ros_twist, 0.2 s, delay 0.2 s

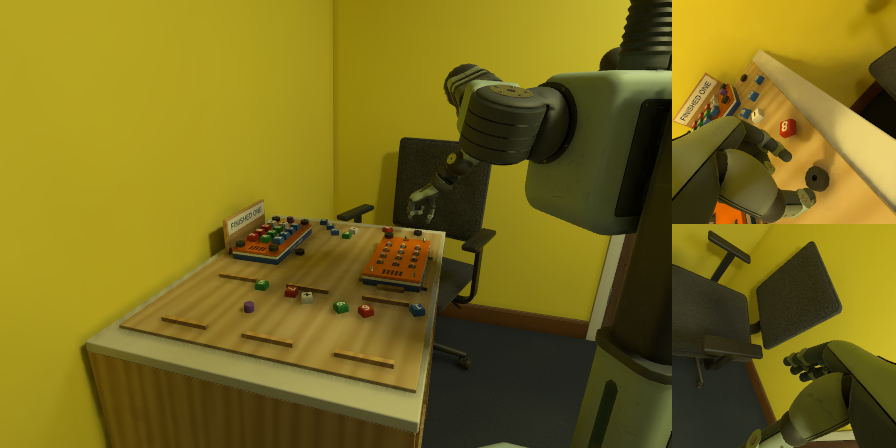R 460 -249 245, 0 0 -100, 100 -10 0, 81, tips 13 -10 103, 18 89 104, 3 90 105, -11 90 102. L 558 94 62, 2 -2 -100, -51 -86 1, 21, tips 13 -16 104, 13 -62 105, 5 -37 62, -8 -34 56. Base. Camera -449 585 433, 92 -21 -33, -23 -97 0

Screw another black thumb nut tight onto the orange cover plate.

right_twist: {linear: {x: 0.000, y: 0.000, z: 0.000}, angular: {x: 0.00, y: 0.00, z: 0.00}}
right_gripper: {position: 0.081}
right_thumb: {thumb_x: 0.000, thumb_y: 0.000, thumb_z: 0.000}
right_index: {index_x: 0.000, index_y: 0.000, index_z: 0.000}
right_middle: {middle_x: 0.000, middle_y: 0.000, middle_z: 0.000}
right_ring: {ring_x: 0.000, ring_y: 0.000, ring_z: 0.000}
left_twist: {linear: {x: 0.003, y: 0.006, z: -0.062}, angular: {x: 0.00, y: 0.01, z: 0.04}}
left_gripper: {position: 0.021}
left_thumb: {thumb_x: 0.000, thumb_y: 0.000, thumb_z: 0.000}
left_index: {index_x: 0.000, index_y: 0.000, index_z: 0.000}
left_middle: {middle_x: 0.000, middle_y: 0.000, middle_z: 0.000}
left_ring: {ring_x: 0.000, ring_y: 0.000, ring_z: 0.000}
cmd_vel: {linear: {x: 0.000, y: 0.000}, angular: {z: 0.00}}
